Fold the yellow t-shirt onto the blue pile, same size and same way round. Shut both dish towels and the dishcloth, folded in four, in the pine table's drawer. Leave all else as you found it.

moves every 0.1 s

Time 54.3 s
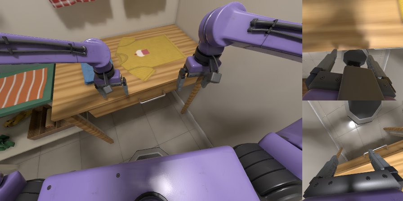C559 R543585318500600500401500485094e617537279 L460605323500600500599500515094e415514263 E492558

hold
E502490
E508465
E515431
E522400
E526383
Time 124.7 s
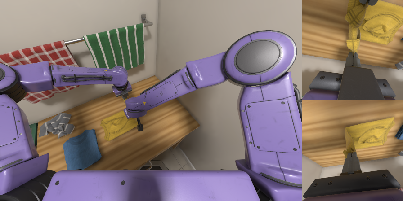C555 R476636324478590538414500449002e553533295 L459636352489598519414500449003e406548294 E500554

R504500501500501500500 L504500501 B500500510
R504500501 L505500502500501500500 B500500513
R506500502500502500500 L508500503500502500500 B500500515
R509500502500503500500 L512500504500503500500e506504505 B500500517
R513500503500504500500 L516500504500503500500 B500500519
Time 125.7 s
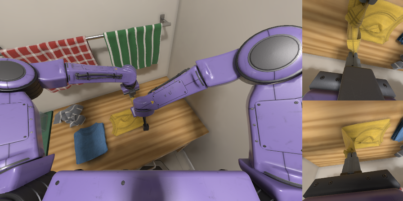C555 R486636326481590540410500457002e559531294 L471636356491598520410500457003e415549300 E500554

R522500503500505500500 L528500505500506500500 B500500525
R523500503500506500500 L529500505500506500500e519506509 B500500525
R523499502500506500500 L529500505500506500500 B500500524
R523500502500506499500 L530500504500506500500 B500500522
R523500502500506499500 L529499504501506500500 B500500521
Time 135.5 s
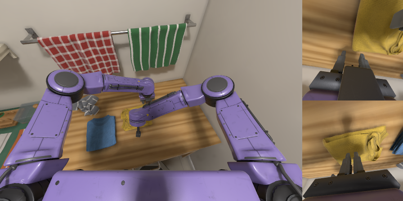C555 R480662327490590542403501476012e560571309 L494657358495598521403500475043e434564308 E500554

R475528497
R478528497
R479520496
R479511495500499501503
R479504494500500501497
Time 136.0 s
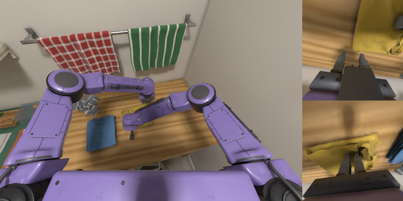C555 R471671326490590542403500475015e550578307 L494657358495598521403500475043e434564308 E500554

R478501495500500501495
R478501494
R478501494e483508494
R478501494e482509493
R478501494
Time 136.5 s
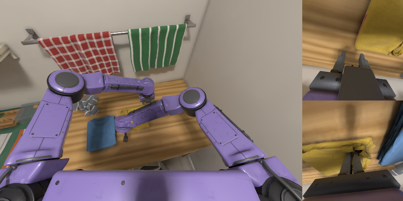C555 R462672324489590542403500476009e542582305 L494658358495598521403500475043e434565308 E500554

R478502494
R478503494
R478503493
R479502493e484511491
R480498492e488513492
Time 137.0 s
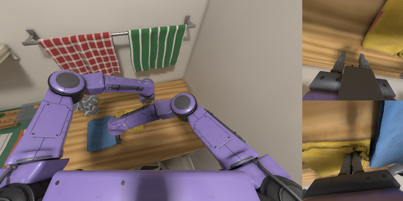C555 R453674321489590542403500476009e534586302 L494659358495598522403500475043e434565308 E500554

R483492492500500500504e491508494
R492482493
R503473495501500500504 L500500500
R517466496
R527464497500500500506
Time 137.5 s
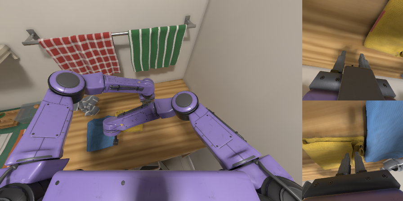C555 R453665319489590542403500475023e535583302 L494659358495598521403500475043e434565308 E500554

R535472498
R539483501500500500505
R543493503
R547498505500500500506e543492510
R553500508e549492509
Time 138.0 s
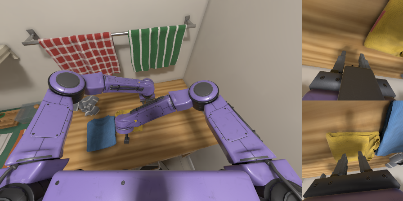C555 R469659319489590542403499475034e550575308 L494659358495598522403500475043e434565308 E500554

R559500510499500499506e554493506
R564500512
R566500512
R559501511
R547500510
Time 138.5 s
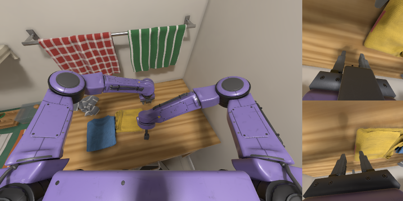C555 R494659324489590542403500475040e572572309 L494659358495598522403500475043e434565308 E500554

R529500506
R514500503500501500503
hold
hold
hold
hold
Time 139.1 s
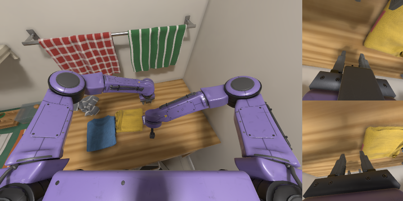C555 R499659325489590542403500476043e579570307 L494659358495598521403500475043e434565308 E500554

hold
hold
R501500501 L501500500 B500500501
L502500501 B499500503
R503500502 L504500502 B499500506
R504500502500501500500 L505500502500501500500 B498500510
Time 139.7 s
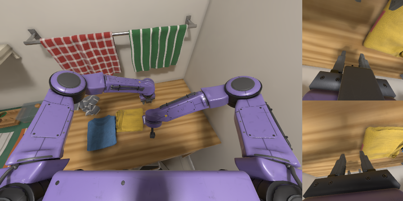C555 R500659326489590542403500476043e580570307 L495659359495598521403500475043e435566308 E500554

R505500503 L506500503500502500500 B498500513
R506500504500502500500 L509500504 B497500516
R509499505500502500500 L512499505500503500500 B496500518
R512499505500503500500 L516500505500503500500 B495500520
R515499505500504500500e512500497 L519499506500504500500 B496500521
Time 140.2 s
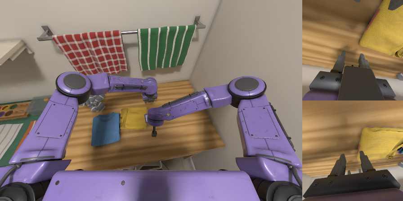C555 R503659327490590542402500479043e583570306 L499659360495598521402500479043e439567309 E500554

R517500505500505500500e514502496 L523499506500505500500 B496500522
R519500506500505500500 L525500507500505500500 B495500523
R520501506500505500500 L526501506500505500500 B495500524
R521499505501506500500 L528499505500505499500 B495500524
R521500504500506500500 L528499504501506499500 B495500524
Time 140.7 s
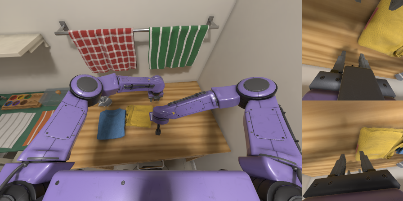C555 R511658330493590543401499486043e589569304 L510658363497598521401500486043e448570309 E500554

R522500503500506499500 L528500503500506500500 B495500523
R522500503500506499500 L528500503501506500500 B496500521
R522500503500506500500 L529500503500506500500 B496500518
R521500502500505500500 L528500502500506500500 B496500516
R520500501500505500500 L526500500500505500500 B497500514
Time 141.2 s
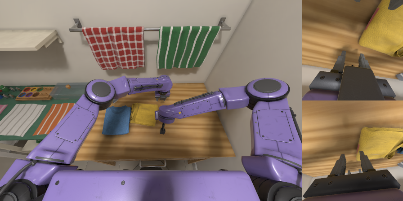C555 R520658331497590543400500494043e595568302 L521658364498598521400500494043e458574307 E500554

R517500500500504500500 L522499499501504500500 B498500511
R514500500500504500500 L519500499501503499500 B499500508
R512500499500503500500 L516500500501503499500 B499500505
R510500499500503500500 L513500499500503500500
R508500498 L511500498
